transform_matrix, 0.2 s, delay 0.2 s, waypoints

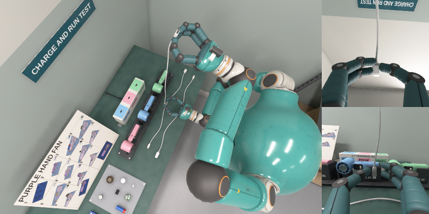R 501 -40 99, 100 -2 3, -3 -99 10, 22, tips 0 -19 144, 12 21 146, -12 21 146. L 498 -33 636, 95 -4 30, 5 100 -1, 8, tips 0 16 129, 12 -7 130, -12 -11 131. Base. Camera 394 303 1012, 13 -32 -94, -92 -40 1
right matrix: -0.032 -0.027 0.999 0.501 0.101 -0.995 -0.024 -0.040 0.994 0.100 0.034 0.099; gripper: 0.022; thumb: 0.000 -0.019 0.144; index: 0.012 0.021 0.146; middle: -0.012 0.021 0.146
left matrix: 0.295 0.047 0.954 0.498 -0.019 0.999 -0.043 -0.033 -0.955 -0.005 0.295 0.636; gripper: 0.008; thumb: 0.000 0.016 0.129; index: 0.012 -0.007 0.130; middle: -0.012 -0.011 0.131
base: 0.000 0.000 0.000

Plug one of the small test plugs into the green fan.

right matrix: -0.031 -0.027 0.999 0.500 0.100 -0.995 -0.024 -0.041 0.994 0.100 0.033 0.099; gripper: 0.014; thumb: 0.000 -0.017 0.144; index: 0.012 0.018 0.145; middle: -0.012 0.018 0.145
left matrix: 0.295 0.047 0.954 0.499 -0.020 0.999 -0.043 -0.033 -0.955 -0.006 0.296 0.636; gripper: 0.000; thumb: 0.000 0.007 0.124; index: 0.012 0.000 0.126; middle: -0.012 -0.002 0.126
